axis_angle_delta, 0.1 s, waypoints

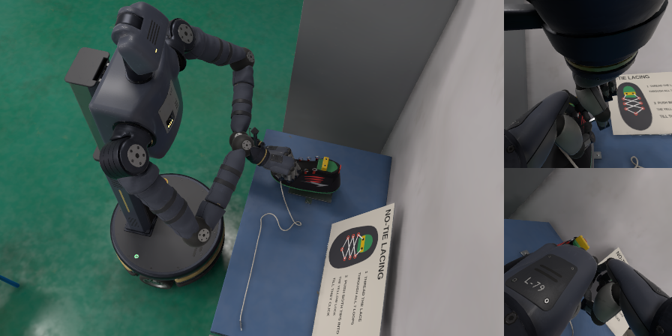R 523 -9 142, 41 -23 -89, 91 19 37, 0, tips 18 38 107, 20 52 108, 7 46 62, -10 43 56, -22 42 51. L 524 13 133, 69 -49 -53, -70 -30 -65, 0, tips 17 -37 105, 19 -53 108, 6 -43 65, -10 -40 58, -21 -40 53. Base. Camera 519 -817 1637, -8 48 -87, 97 23 4

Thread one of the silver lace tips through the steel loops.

right position: 0.0 0.0 0.0; rotation: 0.65 0.70 -0.29 0.5; thumb: -0.1 -0.4 0.0; index: -0.2 0.4 0.0; middle: 0.0 -0.1 0.1; ring: 0.0 0.0 0.0; little: 0.0 0.0 0.0
left position: 0.0 0.0 0.0; rotation: 0.84 -0.47 -0.26 0.2; thumb: 0.1 -0.4 -0.2; index: 0.0 0.4 -0.3; middle: 0.0 0.0 -0.2; ring: 0.0 -0.1 -0.2; little: 0.0 -0.1 -0.1
base: 0.0 0.0 0.1
